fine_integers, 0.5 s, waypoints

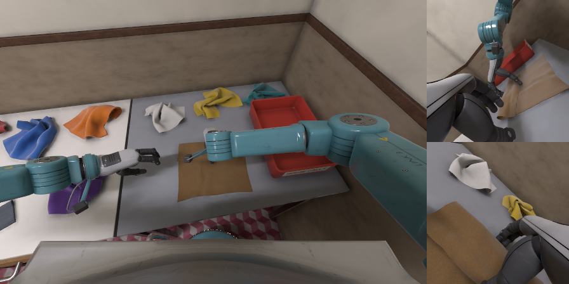R 455 10 19, 0 0 -100, 99 11 0, 82, tips 15 -2 124, 21 95 125, 4 95 125. L 359 202 78, 25 -35 -91, -43 80 -42, 40, tips 15 -19 124, 21 -74 125, 4 -74 125. Base. Head 0 57. Camera 143 0 555, 54 0 -84, 0 -100 0
45480,1017,1879,20998,23353,3,8183,1506,-164,12445,2112,9516,12521,384,9522,12519,35931,20196,7817,-7263,28308,-6083,3980,1536,-1945,12435,2131,-7400,12535,425,-7449,12525,0,0,0,-5,9997

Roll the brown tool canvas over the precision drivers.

45424,1002,1825,21004,23364,-22,6886,1521,478,12451,2107,8588,12520,387,8787,12518,35933,20199,7815,-7263,28307,-6081,4026,1547,-1868,12451,2159,-7414,12533,426,-7491,12502,-6,1,0,1,9992
